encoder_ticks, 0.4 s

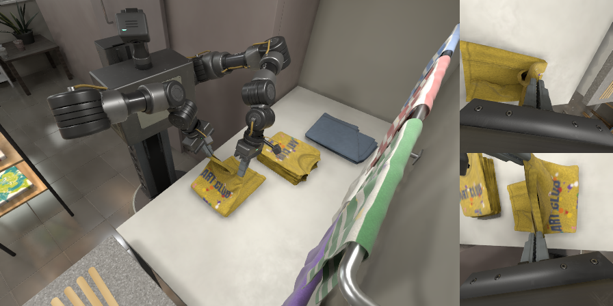R joints 124 13 -100 123 -55 10 15, 423 10 996, 17 34 -93, 21 -93 -30, 3. L joints 117 17 -108 92 -55 26 3, 565 39 986, 6 -37 -93, 14 -92 37, 3. Torso joints 623. Base. Camera 919 -388 1649, -49 50 -72, 69 73 4
3456,2199,914,3444,1420,2157,2221,3,3382,2243,816,3098,1425,2347,2080,3,623,0,0,2048

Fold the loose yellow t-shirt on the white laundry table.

3464,2253,912,3500,1403,2142,2269,0,3371,2168,822,3026,1430,2379,2047,0,623,0,0,2094
